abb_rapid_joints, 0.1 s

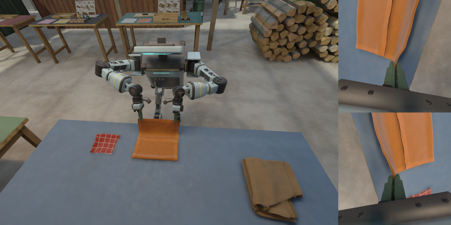R joints 148 33 -115 107 -93 61 -17, 572 -126 918, 39 10 -91, 92 1 40, 3. L joints 124 35 -85 107 71 -83 -19, 574 121 914, 41 -8 -91, -91 1 -41, 3. Torso joints 331. Base. Camera 1287 168 1736, -69 -9 -72, -9 100 -4
T_ROB_R: MoveAbsJ [148.0,33.0,-114.8,107.0,-93.4,61.5,-16.6], vmax, fine, tool0;
T_ROB_R: g_MoveTo 2.9;
T_ROB_L: MoveAbsJ [123.5,35.2,-84.7,107.0,71.3,-83.3,-19.2], vmax, fine, tool0;
T_ROB_L: g_MoveTo 2.7;
Set_torso [330.6];
Set_base [0.0,0.0,0.0];

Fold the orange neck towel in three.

T_ROB_R: MoveAbsJ [146.2,30.1,-112.2,95.9,-82.5,66.0,-27.8], vmax, fine, tool0;
T_ROB_R: g_MoveTo 4.2;
T_ROB_L: MoveAbsJ [124.8,31.2,-83.2,95.6,79.4,-86.5,-27.0], vmax, fine, tool0;
T_ROB_L: g_MoveTo 0.0;
